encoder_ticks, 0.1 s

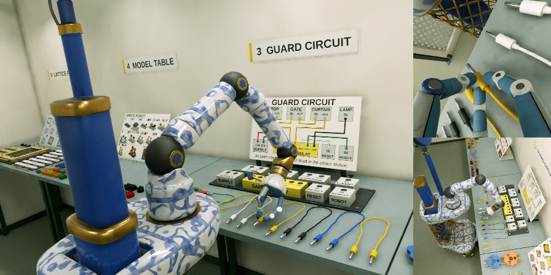R joints 6 57 -13 96 0 74 -15, 341 -123 775, -74 4 -68, 68 -3 -74, 13, tips 0 -17 146, 12 3 147, -13 3 147. Torso joints 499. Base. Camera -553 -697 1322, 73 64 -24, 63 -77 -12
2122,2702,1905,3137,2044,2889,1876,13,0,-17,146,12,3,147,-13,3,147,499,0,0,2048

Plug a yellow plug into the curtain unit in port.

2125,2636,1903,3151,2058,2867,1880,0,0,-17,146,5,2,145,-7,2,144,499,0,0,2048
